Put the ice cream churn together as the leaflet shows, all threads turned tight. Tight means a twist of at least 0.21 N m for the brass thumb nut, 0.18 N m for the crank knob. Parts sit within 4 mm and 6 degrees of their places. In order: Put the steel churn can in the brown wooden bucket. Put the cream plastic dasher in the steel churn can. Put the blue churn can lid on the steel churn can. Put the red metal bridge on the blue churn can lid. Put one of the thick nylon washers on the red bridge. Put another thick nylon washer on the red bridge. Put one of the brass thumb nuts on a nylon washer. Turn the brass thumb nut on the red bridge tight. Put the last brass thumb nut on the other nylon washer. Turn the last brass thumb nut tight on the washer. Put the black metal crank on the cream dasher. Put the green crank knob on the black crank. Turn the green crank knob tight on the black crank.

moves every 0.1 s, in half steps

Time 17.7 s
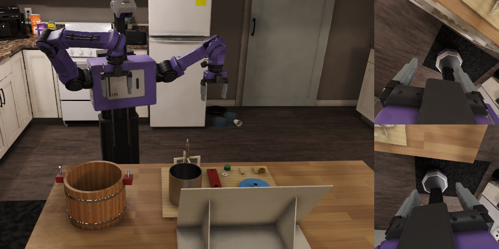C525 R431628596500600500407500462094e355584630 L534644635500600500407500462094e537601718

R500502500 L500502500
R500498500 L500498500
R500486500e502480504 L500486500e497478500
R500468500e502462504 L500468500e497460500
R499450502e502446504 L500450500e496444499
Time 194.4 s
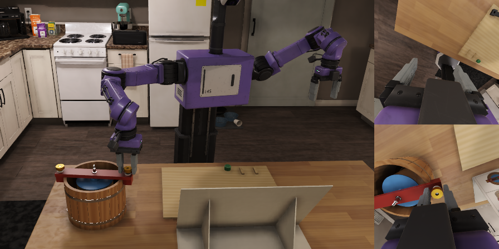C525 R455662502500600500600500500035e422612578 L640622586500600500406500466094e644574665

R501504493500352497500
R499504494500354497500
R499504494498354499500
R501504496500352500500
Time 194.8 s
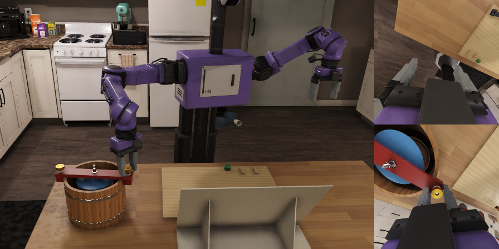C525 R455662501501600500565499576035e422610579 L640622586500600500406500466094e644574665

R499504494500352500500
R502504494501352498500e509486495
R499504494501352498500
R499506494501366498500
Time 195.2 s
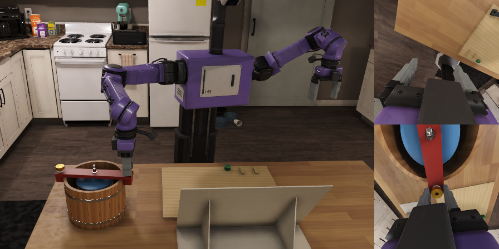C525 R455662502500600500484500599035e422609578 L640622586500600500406500466094e644574665

R499504494501392498500
R499504494501426498488
R501504496501460498500
hold
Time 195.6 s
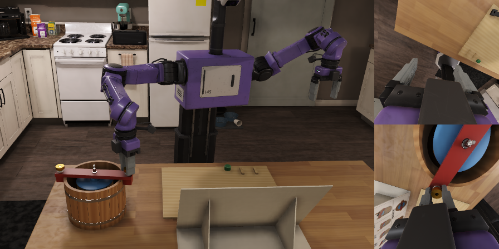C525 R455662501500600501437500578027e422609578 L640622586500600500406500466094e644574665

hold
R499504494501526498500
R499504494501572498493
R499504494500616500504
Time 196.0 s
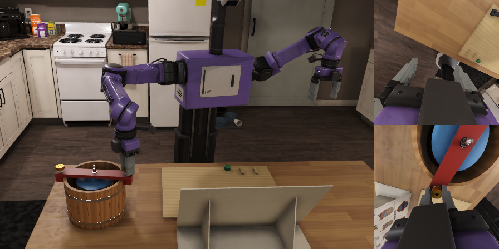C525 R455662501500600501447500585027e422609578 L640622586500600500406500466094e644574665

R499504494500638500500
R499504494502644501500
R501504493503646500500
R501504493503648500500
